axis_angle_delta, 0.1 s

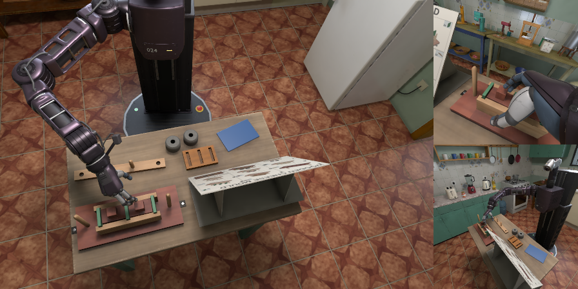R 612 -93 129, -3 46 -89, 98 18 7, 61, tips 12 3 104, 20 76 105, 5 76 105, -8 34 55, -18 33 50. Base. Camera 904 51 986, -45 13 -88, 9 99 11

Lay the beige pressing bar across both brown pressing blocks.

position: -3.9 -1.8 -1.1; rotation: -0.99 -0.05 -0.15 10.0; gripper: 6.1; thumb: 0.0 0.0 0.0; index: 0.0 0.0 0.0; middle: 0.0 0.0 0.0; ring: 0.0 0.0 -0.1; little: 0.0 0.0 -0.1
